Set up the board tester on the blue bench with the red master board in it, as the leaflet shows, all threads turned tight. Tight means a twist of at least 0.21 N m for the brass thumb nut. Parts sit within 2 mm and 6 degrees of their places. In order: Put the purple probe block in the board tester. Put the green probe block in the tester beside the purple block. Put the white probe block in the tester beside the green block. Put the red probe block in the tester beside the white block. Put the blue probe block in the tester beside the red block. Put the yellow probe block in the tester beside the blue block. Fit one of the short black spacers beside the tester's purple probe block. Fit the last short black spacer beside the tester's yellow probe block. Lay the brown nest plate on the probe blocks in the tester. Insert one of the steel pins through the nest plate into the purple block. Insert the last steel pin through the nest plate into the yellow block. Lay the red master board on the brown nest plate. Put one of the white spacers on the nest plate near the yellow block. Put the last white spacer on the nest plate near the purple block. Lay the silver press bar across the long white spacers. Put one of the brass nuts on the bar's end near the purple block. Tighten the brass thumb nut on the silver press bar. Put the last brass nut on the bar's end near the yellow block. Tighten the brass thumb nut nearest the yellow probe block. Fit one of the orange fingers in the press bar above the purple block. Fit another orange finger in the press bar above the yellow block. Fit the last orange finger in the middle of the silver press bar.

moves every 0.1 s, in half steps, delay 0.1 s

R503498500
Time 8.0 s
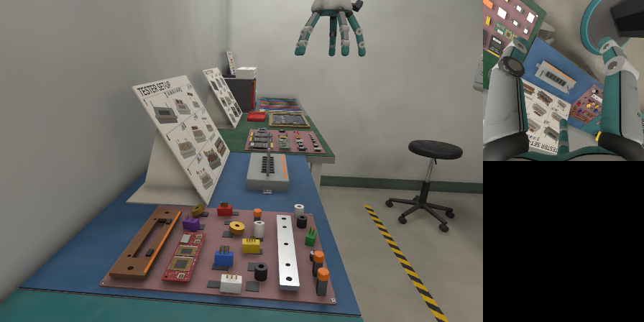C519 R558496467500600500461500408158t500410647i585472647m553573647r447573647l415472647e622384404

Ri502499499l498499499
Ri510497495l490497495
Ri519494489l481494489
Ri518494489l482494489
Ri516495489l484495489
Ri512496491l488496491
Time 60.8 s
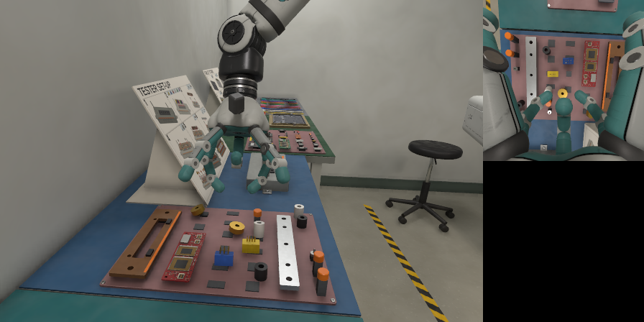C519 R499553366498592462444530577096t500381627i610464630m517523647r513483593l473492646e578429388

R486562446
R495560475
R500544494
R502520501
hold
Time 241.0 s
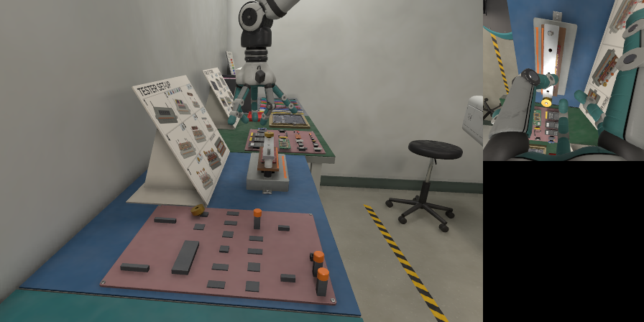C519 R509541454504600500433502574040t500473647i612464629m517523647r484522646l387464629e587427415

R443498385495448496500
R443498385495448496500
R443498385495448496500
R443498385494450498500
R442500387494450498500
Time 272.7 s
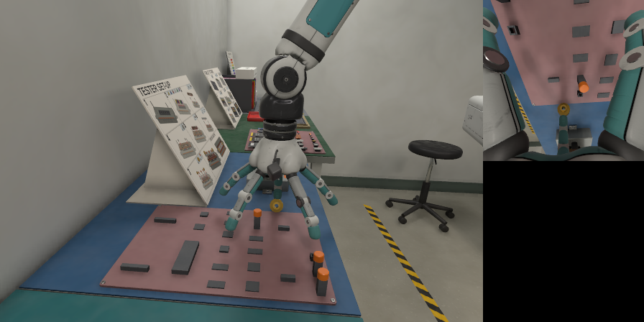C519 R518571382500600500456500590158t500381627i611464630m569595630r456561646l388464629e580427384

R502496489r505495500
R500498487r505496501
R500500487r504498502
R501502490r502500502
R502502491r502501502
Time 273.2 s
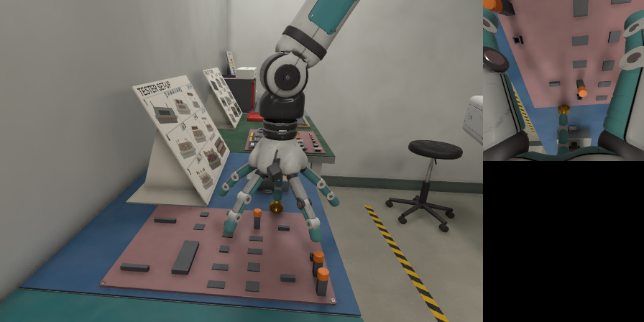C519 R518570379500600501456499590158t500381627i611464630m569595630r458558647l388464629e580427382

R502492494r501503502
R501476496r501502501
R501474498r499501499
hold
Rr499499499
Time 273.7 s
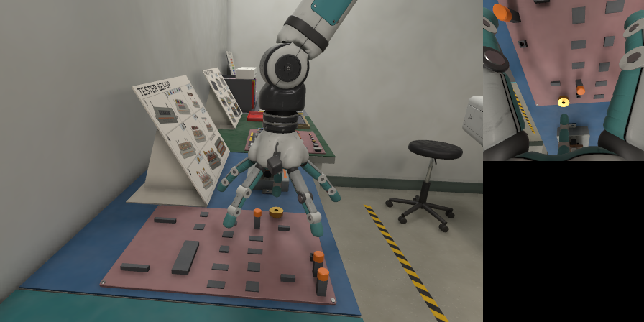C519 R518567378500600500456500590158t500381627i611464630m569595630r458560647l388464629e582425382

Rr499499499
hold
R505490507500496500500
R505482515500488500500
R506484518500460500500
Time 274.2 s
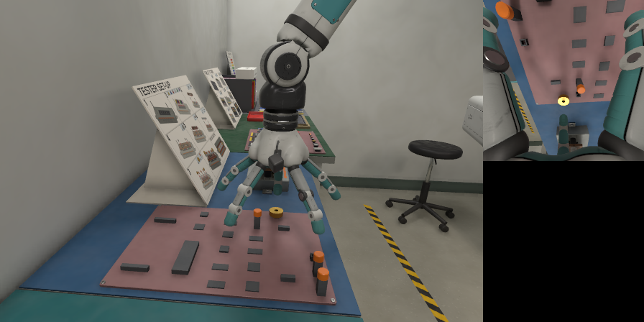C519 R518565379500600500452500588158t500381627i611464630m569595630r457559647l388464629e583424383

R504490517500428500500
R504494514500410500500
R504496514499406502500
R504498514499404502500
R504498514500404500500
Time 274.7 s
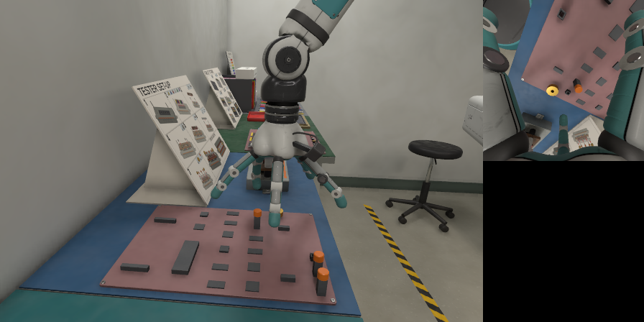C519 R519564383500600499407500536158t500381627i611464630m569595630r457559647l388463629e584423384

R504498514500404500500
R505498515500406500500
R505498515500406500500
R504498514500404500500
R503498515502404501500
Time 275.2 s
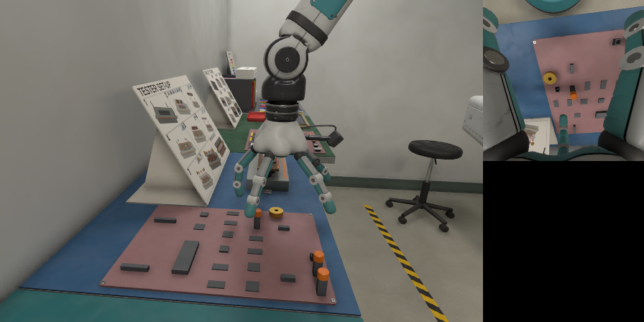C519 R519564386500600499414500449158t500381627i611464630m569595630r457559647l388463629e584423386

R503500515502406501500
R505500515500406500500
R507500514500406500500
R505500512500408500500
R504502514500416500500
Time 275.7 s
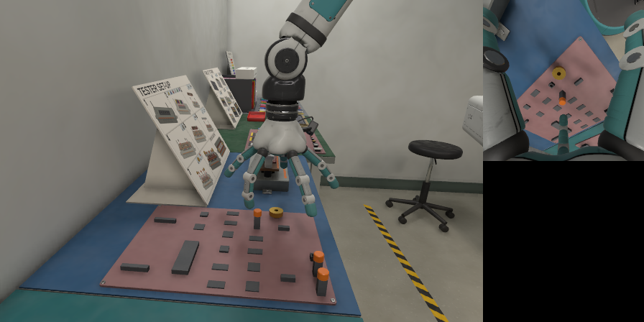C519 R520565390500600500486500401158t500381627i611464630m569595630r457559647l388463629e585423388

R504508517500444500500
R504514517
R504512511
hold
hold
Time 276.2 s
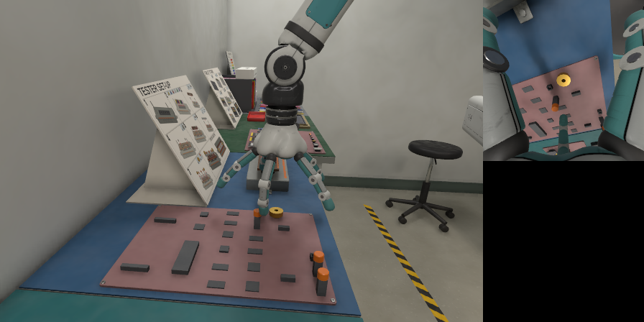C519 R520567393500600500519500402158t500381627i611464630m569595630r457559647l388463629e583424389

Rt500501500m500499500r503495500
Rt500511509m494491508r509488501
Rt500519515m493490509
Rt500518513m492490508r507490501
Rt500521512m492489508r506491501
Rt500522511m492489507r506492501
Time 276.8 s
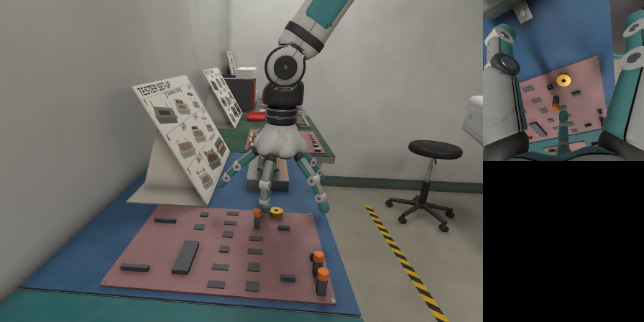C519 R520567393500600500518500402158t500398640i611464630m562586638r465548647l388463629e583424389

Rt500522509m492489506r506492500
Rt500523507m492488506r506492500
Rt500524505m492488505r506492500
Rt500524503m491488504r506492500
Rt500519501m491488504r506492500
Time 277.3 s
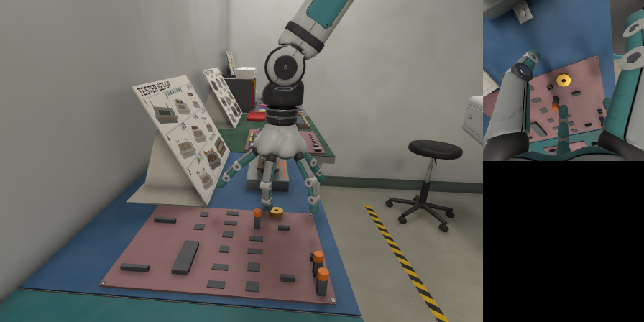C519 R520567393500600500518500402115t500433654i611464630m550569647r474536648l388463629e583424389

Rt500513500m491488503r506492499
Rt500510498m491488502r506492498
Rt500509497m491488501
Rt500508497m491488500
Rt500509496m491488500
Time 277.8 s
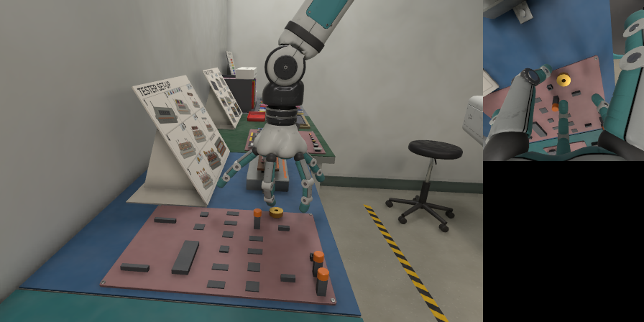C519 R520567393500600500518500402071t500459653i611464630m535549651r483524647l388463629e583424389

Rt500509496m491488499
Rt500509495m491488498
Rm492488498
Rm492488497
Rm493491497
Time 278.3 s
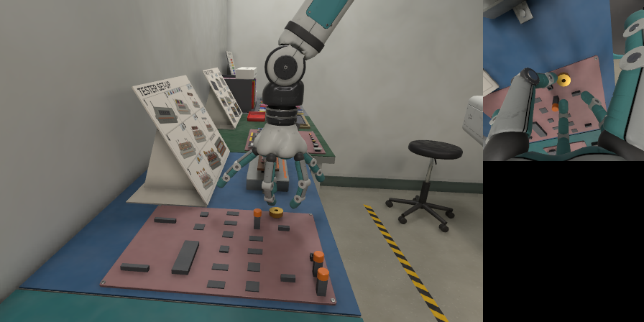C519 R520567393500600500518500402048t500471647i611464630m522531650r483523646l388463629e583424389

hold
hold
hold
hold
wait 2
R504510501i502500499m499499499l499500500
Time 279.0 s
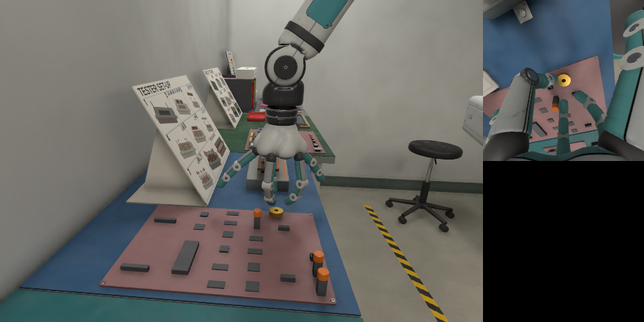C519 R520567393500600500518500402042t500472646i611464630m517524647r483523646l388463629e583424389

R506522502499498502500t500501500m499498499
R503530503t500504498i500500501m497496498r502497498l502501503
R502532501500500500500t500501500i500500501m501500500r500500501l501500501
R502528501t500502499i499500502m499498499r501498499l501500501
R504522501t500505499i494502505m498497499r503496499l503501502
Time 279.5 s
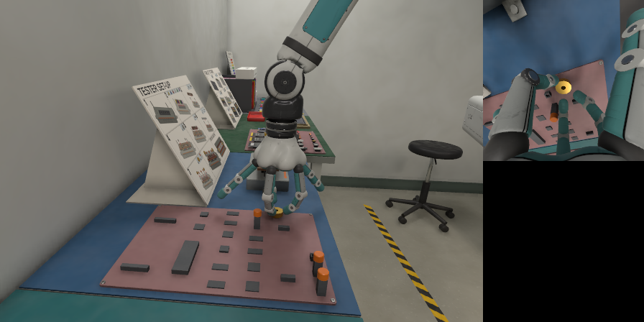C519 R520575393500600500519500402038t500474646i613464629m516521646r484522646l388463630e578428390

R502512501t500507497m496495498r504495497l507502506
Rt500497501i502499498m501502501r499501501l498500498
Rr498503502
hold
Rt500507501m497495500r504495500l498499498
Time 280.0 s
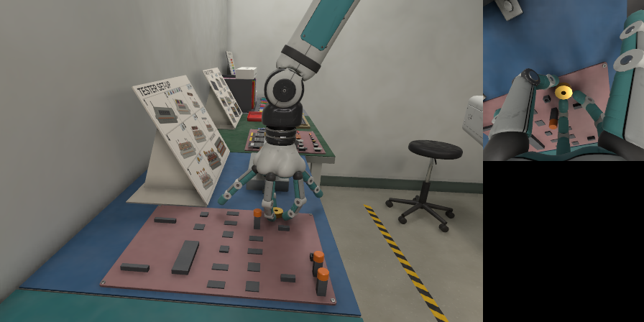C519 R520577393500600500519500402038t500473646i612463630m515522646r484522646l388464630e577429390

Rm497495501r504495501
Rm497495500r504495500
Rt500504500m496495500r504495500
Rt500505499m496495500r503495500
Rt500507498r503495500
Rt500509497m496495500r503494499
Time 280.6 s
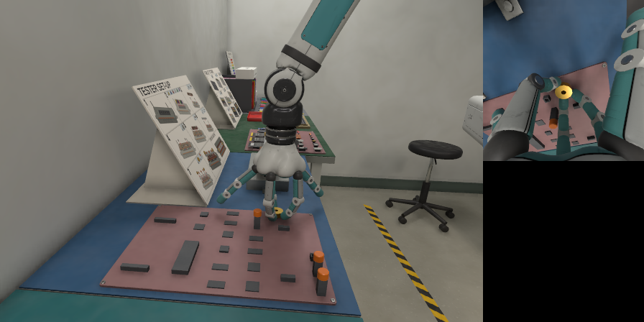C519 R520577393500600500519500402026t500480648i613463629m512516648r488517649l387463629e577429390

Rt500511495m495494498r505491497
Rt500512494m493492497
Rt500512493m492490494
hold
hold
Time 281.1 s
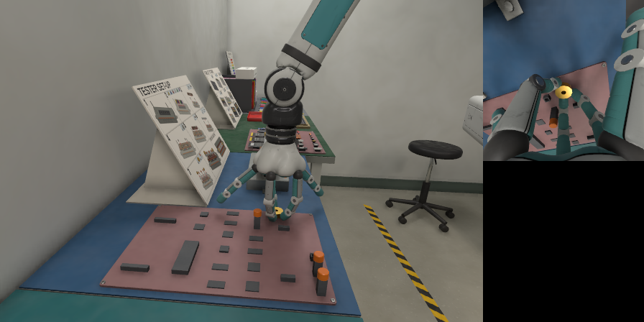C519 R520576393500600500519500402024t500481647i613463629m511517649r487518650l387463629e578429390

Rt500501499m499496497
R503498503
R503480503m498494496
R503456503t500507497m495493495
R501430511t500510496m493492495
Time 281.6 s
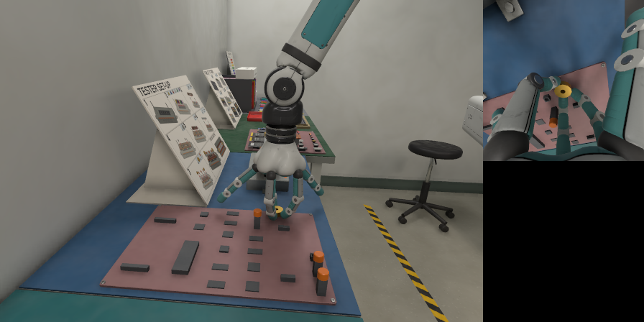C519 R520574394500600500519500402024t500478648i613463629m512514647r488515649l387463629e580427390

R501416527500496500500t500514494m490492495
R499420557500478500500
R495430585500460500500
R492440607501448498500t500504498m498497498
R493446613501444498500t500506497m498494497
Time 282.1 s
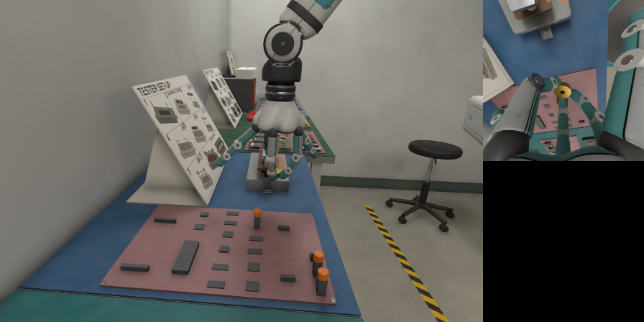C519 R519554408500600500539500408024t500480647i613463629m510516648r487516650l387463629e591419396

R494454608500446500500t500508496m498492496
R495462598500452500500t500511495m496491495
R497480571501472498500t500513493m494490494
R499496544501490498500t500516492m492490493
R500502521
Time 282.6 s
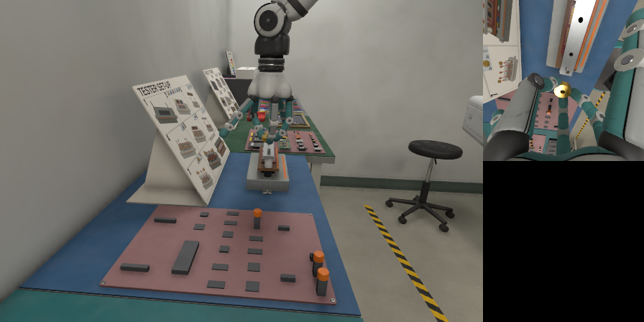C519 R517545431501600500570499429024t500479648i613463629m512514647r488516650l387463629e592419404

R502500507502500501500
hold
R503498500
R502500501
R506506505492500503500
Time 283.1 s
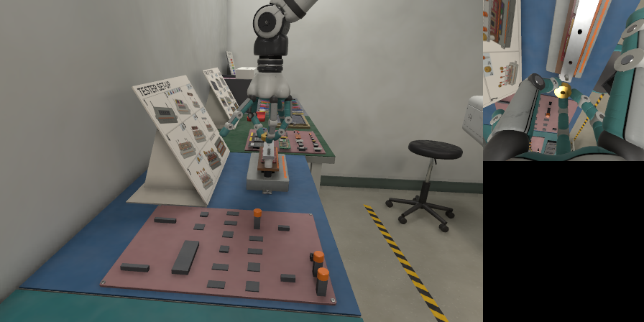C519 R517546434500600500571500430024t500481647i613463629m511515647r487517650l387463629e592420405

R510512506485500505500
R514516512483500507500
R512516510483500507500
R508512507
R504508501496500502500
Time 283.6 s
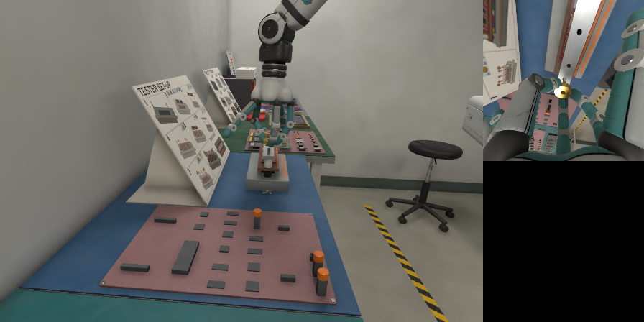C519 R519550436496599488571494430024t500481647i613463629m511515647r487517650l387463629e592422409

R503506500
R503504500
R503502500
R503500500
R503500500
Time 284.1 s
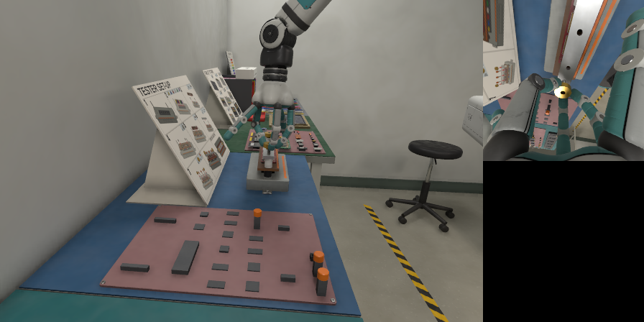C519 R519551436496599487571494430024t500481647i613463629m511515647r487517650l387463629e591422410

R502502501t500502500m498496499
R502502501t500503499m496494498
R503502500t500505498m495492497
R503502500t500508496m493491495
R502504501t500511494m492490494
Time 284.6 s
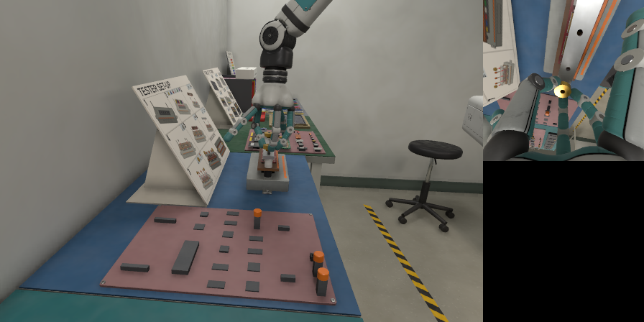C519 R519552436496599487571494430024t500478648i613463629m511514648r488516650l387463629e590423410

R502504501t500514492m492491494
R502504501
R502504501
Rt500503499m498497497
Rt500505499m498496497
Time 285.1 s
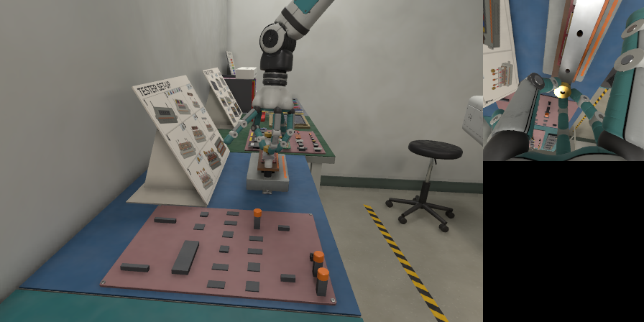C519 R519554436496599487571494430024t500480647i613463629m510515648r487517650l387463629e590423411

Rt500506499m498495497
Rt500509497m496492495
R503500500t500510496m494490494
R503500500500506500500t500512494m494489494
R503500500500542500500
R504500498500580500500
R504500498500596500500t500501499m497498499
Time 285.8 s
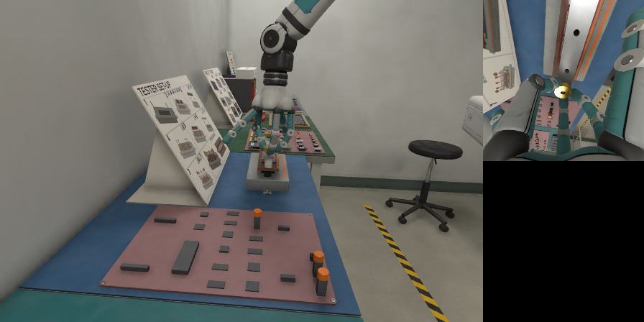C519 R519554436494599488562494421024t500481648i613463629m512515647r488517650l387463629e590423410

R504500498500594500500t500502498m494496499
R504500498500590500500t500504497m492495498
R503500500500586500500t500507495m491495497
R501500498500584500500t500510495m490493495
R501500498500584500500t500512495m491492494
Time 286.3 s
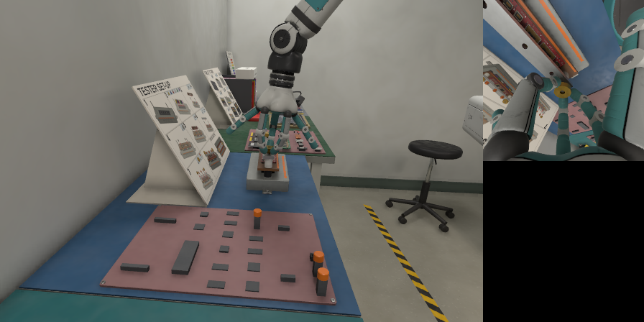C519 R519554435487599497481494402024t500479647i613463629m510515648r487516650l387463629e593420407

R500500500502582501500
R500500500502580501500
R500498500500580500500
R500498500500582500500t500503499m500496497
R500500500500582500500t500505499m501495497
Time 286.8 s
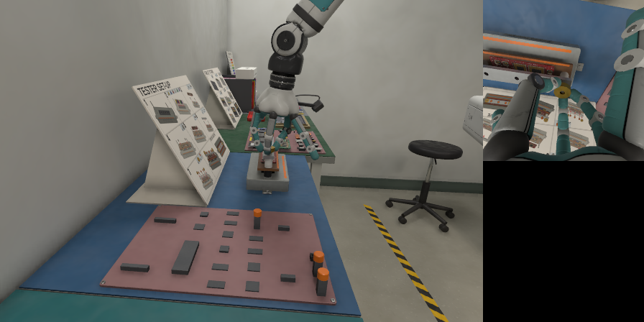C519 R519554435488599507418494443023t500480647i613463629m510515648r487517650l387463629e593419404

R502500501500582500500t500507498m500494497
R503500500500584500500t500510496m497493496
R501500498500586500500t500511494m493492495
R500500500500590500500t500512493m490493495
R500500500500596500500
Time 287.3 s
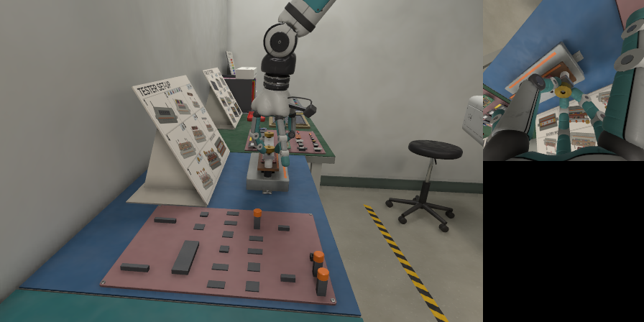C519 R519554435496599513402494517024t500480648i613463629m513514647r489517650l387463629e590421403

R500500503500600500500
R500498503500606500500t500501500m497497499
R500498503500612500500t500502499m496495498
R502500504500614500500t500504499m494493497
R503500503500616500500t500507497m493492496
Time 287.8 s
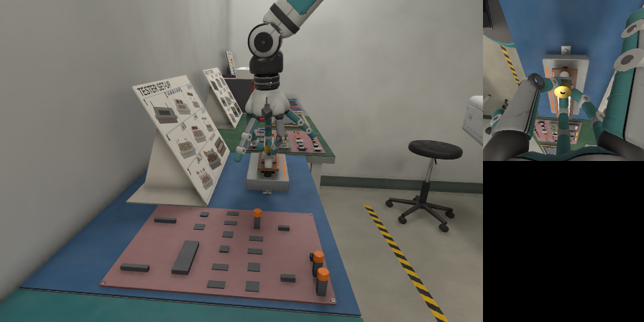C519 R518554435509599511458494590024t500479648i613463629m512515648r488517650l387463629e585425404

R503500503502618501500t500509496m491492495
R503500503502618501500t500511494m490491493
R503500503499616502500
R503500503499616502500
R504500501500616500500
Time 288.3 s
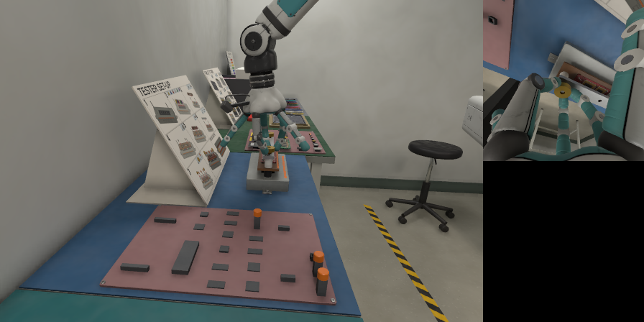C519 R519554436513599495569494572023t500480647i613463629m511515648r488517650l387463629e584428409

R504498501500616500500
R506498500500616500500t500502500m499498499
R506500500500600500500t500504499m498496498
R503500500500554500500t500506498m496495496
R502500501500516500500t500509496m494494495
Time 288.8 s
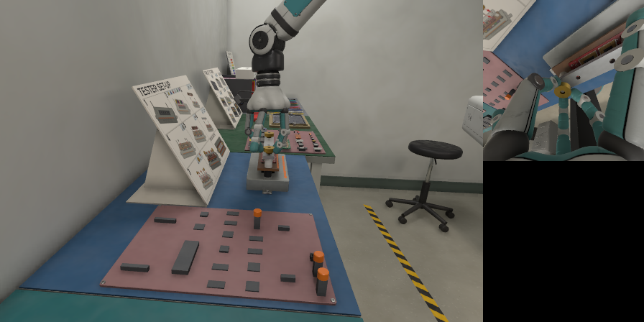C519 R519554436505599487599494487024t500479648i613463629m512514648r488516650l387463629e587426411

Rt500511495m492494495
Rt500513493m490493494
Rt500508497m494496497r502495498
R503498500502498501500t500501500m500499500r501499500
R503498500502496501500t500499501m501500500r501500500
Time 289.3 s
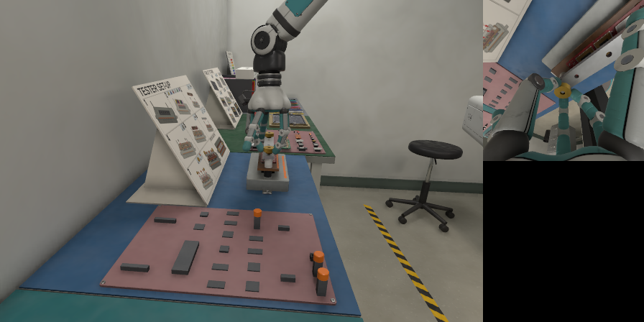C519 R519554436504599486598494480024t500480647i613463629m511515647r488517650l387463629e587426411

Rt500499500m501500500r500500499
R503500500500496500500t500499499m501500499r500500499
R502500501500494500500t500498499m501500499r499501499
R502500501499476502500t500495500m503503500r498503500
R501498498499440510500t500493500m504506500r495507498
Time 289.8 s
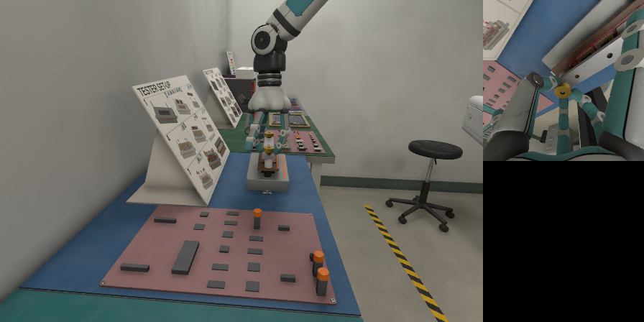C519 R519555436504599487599494485028t500477647i613463629m513516647r487519649l387463629e587426411

R501498498501408514500t500497499m502505500r497504498
R503496500501396514500t500500499r499501498
R503498500502392513500t500502499m500501500
R503500500502390513500
R503500500501390511500
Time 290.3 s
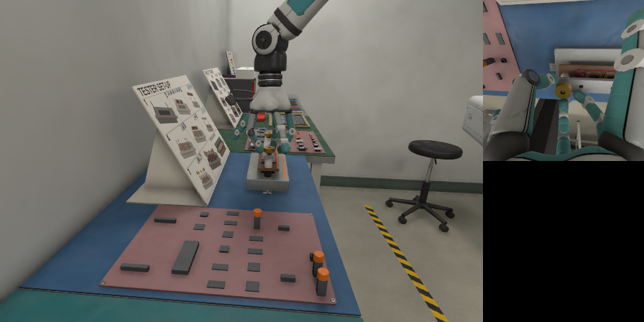C519 R519555436502600491574504567037t500474647i613463629m515521647r484522647l387463629e588425409

R503498500502390510500r500499499
R503498500503390508500
R503498500503390508500
R503498500503390505500
R503498500503390505500
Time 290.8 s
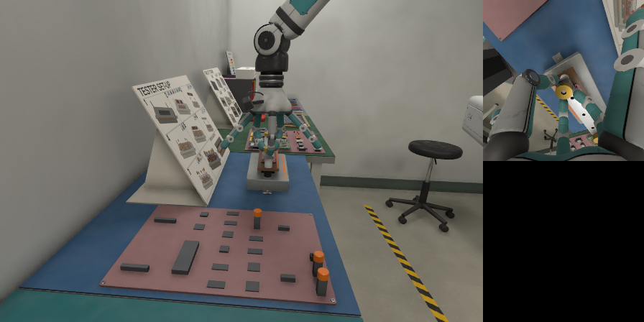C519 R519555435501600495490505599036t500474646i613463629m515521647r485521646l387463629e588424408

R500500500505390504500
R500498500505390504500
R503498500503390503500
R504498501502392501500
R503500500500394500500
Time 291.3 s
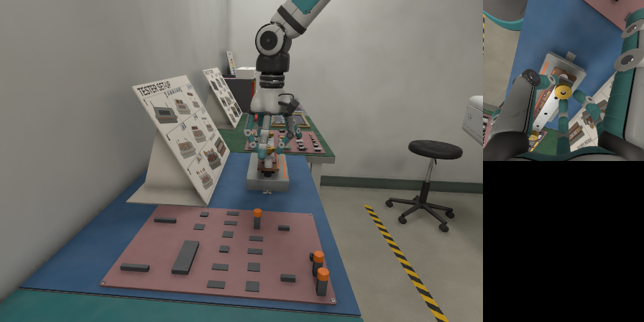C519 R519555435500600500409500542036t500474646i613463629m515521647r485521646l387463629e589423407

R502498501500394500500
R502498501500394500500
R502498501500396500500
R503498500500396500500
R503498500500394500500
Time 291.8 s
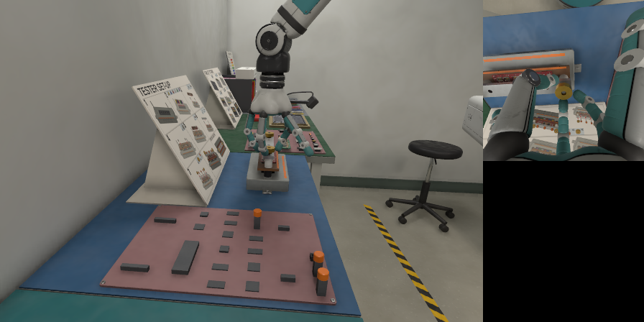C519 R519555435500600500421500439036t500474646i613463629m515521647r485521646l387463629e588423407

R503498500500394500500
R502498501500396500500
R502498501500396500500
R504498501500394500500
R504498501500394500500
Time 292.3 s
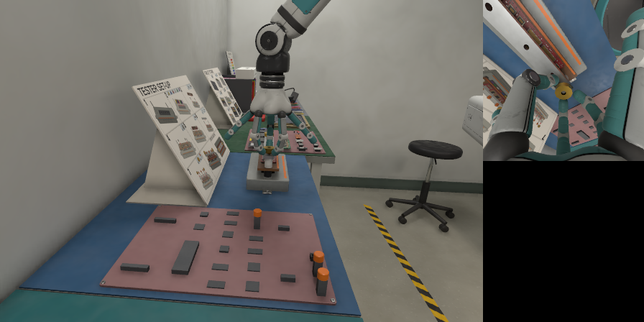C519 R519555435500600500508500400036t500474646i613463629m515521647r485521646l387463629e589423407

R502498501499396502500
R502498501499412502500
R502498501500452500500
R503498500
hold
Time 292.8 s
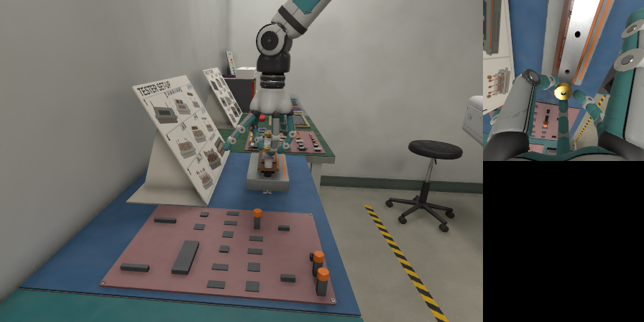C519 R519555435500600500571500430036t500474646i613463629m515521647r485521646l387463629e589423407

hold
Rt500502500m498497499r501499500
R502498501500502500500t500505500m497495499r503497500
R502498501500504500500m497496500
R502498501500506500500t500505500m498497500r503497500
R504498501500508500500t500503499m498498499r501498499
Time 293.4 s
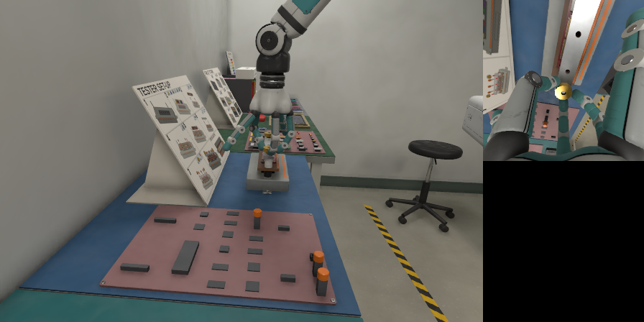C519 R519555435500600500570500428029t500478647i613463629m513518646r487519646l387463629e588423407

R504500501500520500500t500508496i495502504m495494496r504494497l505502504
R503500500500554500500t500510494i494502505m494492495r505492495l506502505
R503498500500586500500i494502505m495494496r504493496l506502505
R502498501500602500500t500510495i494502505m494494496r505492496l506502505
R502496501502606501500t500512494i494502505m493493495r505491495l506502505
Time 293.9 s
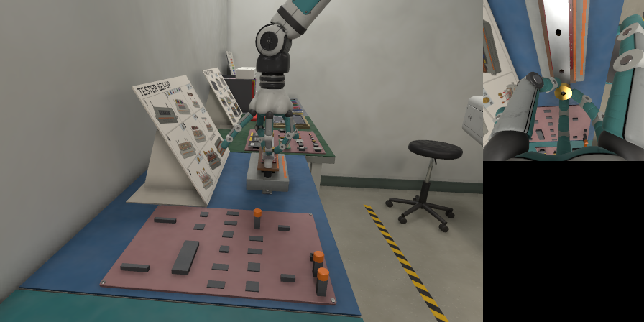C519 R519555435500600500528500404024t500480646i607465634m512515645r488517646l393465634e588423407

R502496501502606501500t500513493i494502504m492491494r506489494l506502504
R502498501500606500500i494502504l506502504
R502496501500606500500i494502504l507502504
R502496501500606500500i493502504m492492495l507502504
R502496501502606501500i493502504l507502504
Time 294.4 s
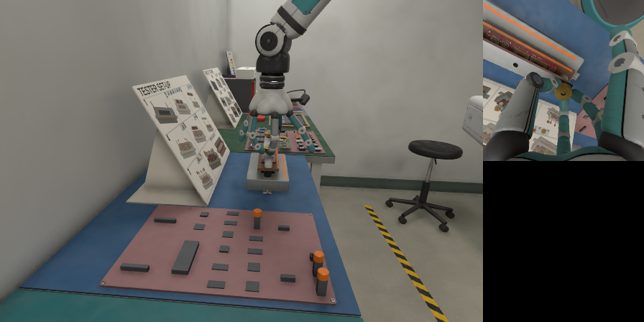C519 R519555435501600500435501424024t500481646i598468641m512515645r489517645l403468640e588423407

R502496501502606501500
R502496501500606500500t500512494i495502503r505489495l505502503
R503496503499606502500
R503496503500606500500
R504496501500606500500
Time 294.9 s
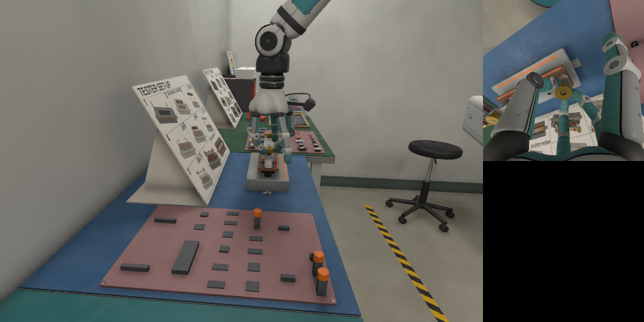C519 R519555435500600500400500503024t500480646i590471645m512515646r489517646l410471645e588423407

R504498501500606500500t500511494m493493495r504490495
R504498501500606500500r504491495
R504496501500606500500t500510495m494494496
R504496501500606500500r503491496
R504498501500606500500
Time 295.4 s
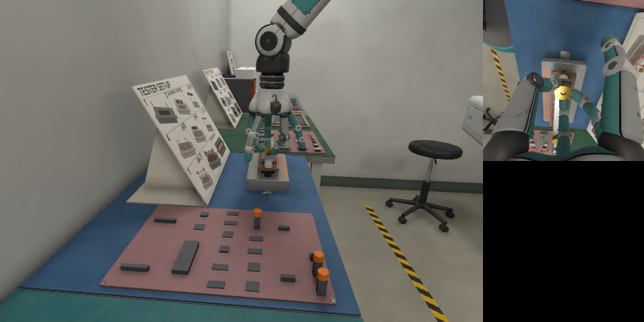C519 R519555435500600500457500590024t500480646i589471645m512515646r489517646l411471645e588423407

R504498501500604500500m494495496
R504496501500604500500t500509495
R504496501500606500500r503492496
R503496500500606500500
R503496500500606500500
